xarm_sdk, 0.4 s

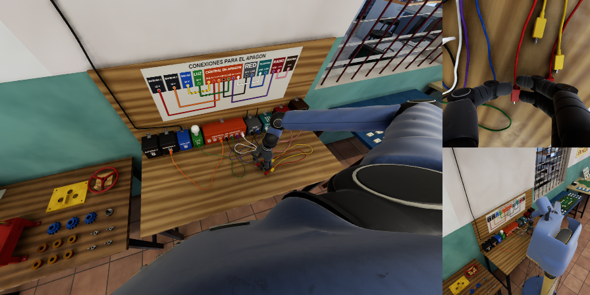R 487 -428 26, -1 5 -100, -96 -29 0, 7, tips 0 -17 158, 15 8 159, -15 15 159. Base. Head -20 54. Camera 123 -35 879, 55 -20 -81, -34 -94 0
arm.set_servo_cartesian([487.2, -427.9, 25.6, -179.8, 2.9, -72.9])
arm.set_gripper_position(37)
arm.move_thumb(0.0, -17.3, 157.5)
arm.move_index(15.2, 8.3, 159.3)
arm.move_middle(-15.2, 15.5, 159.5)
base.move(0.0, 0.0, 0.0)
head.move(-20.0, 54.1)

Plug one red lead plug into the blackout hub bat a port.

arm.set_servo_cartesian([547.9, -415.8, 118.2, -179.9, 1.4, -93.1])
arm.set_gripper_position(0)
arm.move_thumb(0.0, -7.3, 152.5)
arm.move_index(15.2, -0.7, 155.3)
arm.move_middle(-15.2, 6.5, 155.5)
base.move(-0.1, 0.0, 0.0)
